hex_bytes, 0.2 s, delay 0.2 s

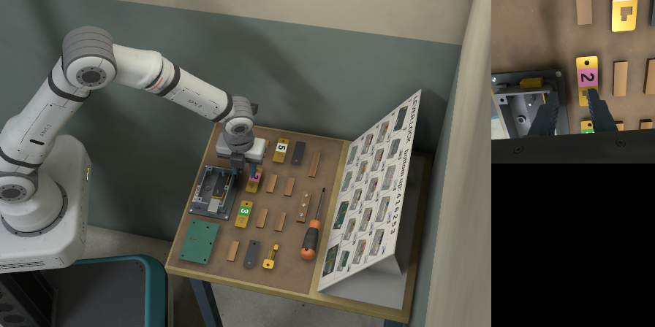R -125 1491 977, -1 100 0, 97 1 -25, 34. Base. Camera 1544, -7 83 55, 100 8 0

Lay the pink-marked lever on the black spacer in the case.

82483C807800800800B00800800800
